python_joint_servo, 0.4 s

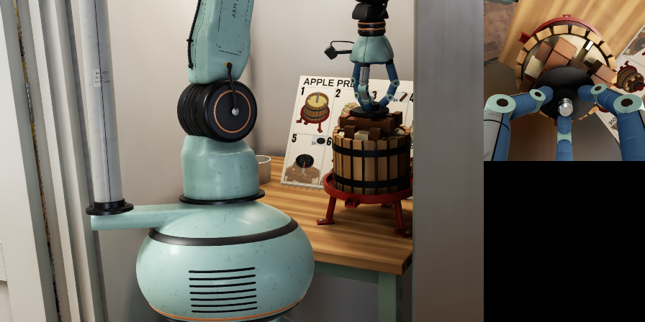R joints 58 6 113 10 57 -35, 208 -332 1002, -1 1 -100, 88 -47 -2, 32, tips 0 -23 147, 22 13 146, -20 11 146. Torso joints 218. Base. Camera -1533 -68 1423, 95 2 -30, 0 -100 -6
arm.servo_j([1.010, 0.103, 1.980, 0.171, 0.990, -0.606])
arm.gripper.move(0.032)
arm.move_thumb(0.000, -0.023, 0.147)
arm.move_index(0.022, 0.013, 0.146)
arm.move_middle(-0.020, 0.011, 0.146)
torso.move(0.218)
base.move(0.000, 0.000, 0.000)

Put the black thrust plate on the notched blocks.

arm.servo_j([1.008, 0.109, 1.985, 0.172, 0.980, -0.607])
arm.gripper.move(0.017)
arm.move_thumb(0.000, -0.010, 0.141)
arm.move_index(0.005, 0.001, 0.138)
arm.move_middle(-0.004, 0.003, 0.138)
